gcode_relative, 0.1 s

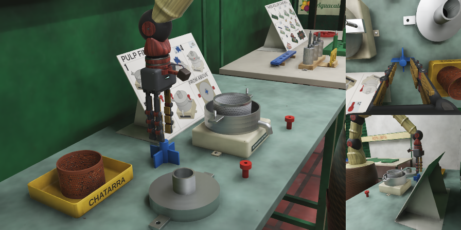R 627 -57 97, 0 0 -100, 29 96 0, 43. Base. Camera 311 825 510, 29 -88 -37, -96 -29 -5

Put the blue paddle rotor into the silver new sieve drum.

G91 G1 X-0.5 Y0.0 Z-2.8
